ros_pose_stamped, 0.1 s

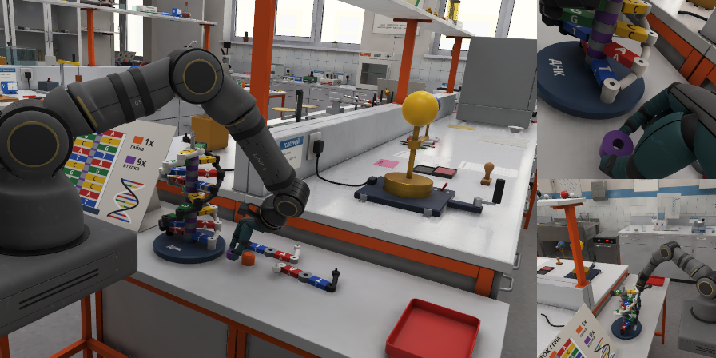R 452 -105 41, -30 30 -91, 70 71 0, 13, tips 13 21 104, 13 56 105, 6 37 53. Base. Camera -341 -646 487, 83 49 -27, 52 -85 7
pose: {position: {x: 0.4521, y: -0.1054, z: 0.0407}, orientation: {x: -0.372, y: -0.903, z: -0.084, w: 0.200}}
gripper: {position: 0.0127}
thumb: {thumb_x: 0.0131, thumb_y: 0.0213, thumb_z: 0.1041}
index: {index_x: 0.0127, index_y: 0.0559, index_z: 0.1053}
middle: {middle_x: 0.0055, middle_y: 0.0374, middle_z: 0.0527}
base: {forward: 0.0000, left: 0.0000, turn_left: 0.000}

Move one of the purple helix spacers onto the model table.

pose: {position: {x: 0.4526, y: -0.1046, z: 0.0219}, orientation: {x: -0.372, y: -0.902, z: -0.084, w: 0.200}}
gripper: {position: 0.0000}
thumb: {thumb_x: 0.0152, thumb_y: 0.0381, thumb_z: 0.0992}
index: {index_x: 0.0149, index_y: 0.0399, index_z: 0.1002}
middle: {middle_x: 0.0055, middle_y: 0.0374, middle_z: 0.0526}
